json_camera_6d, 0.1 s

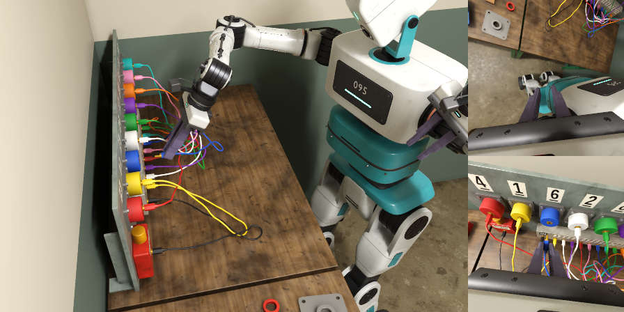R -175 -12 1133, -51 72 47, -22 -64 74, 14. L 422 -19 963, -23 47 85, -48 -82 32, 28. Base. Camera 953, 0 -76 -65
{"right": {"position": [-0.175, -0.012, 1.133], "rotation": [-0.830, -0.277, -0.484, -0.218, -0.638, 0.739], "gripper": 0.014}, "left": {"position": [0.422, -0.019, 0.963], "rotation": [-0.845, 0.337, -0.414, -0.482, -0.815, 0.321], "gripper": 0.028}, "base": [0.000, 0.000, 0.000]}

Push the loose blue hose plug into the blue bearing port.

{"right": {"position": [-0.188, -0.007, 1.134], "rotation": [-0.827, -0.285, -0.484, -0.216, -0.634, 0.743], "gripper": 0.000}, "left": {"position": [0.422, -0.020, 0.963], "rotation": [-0.846, 0.337, -0.414, -0.482, -0.815, 0.320], "gripper": 0.029}, "base": [0.000, 0.000, 0.000]}
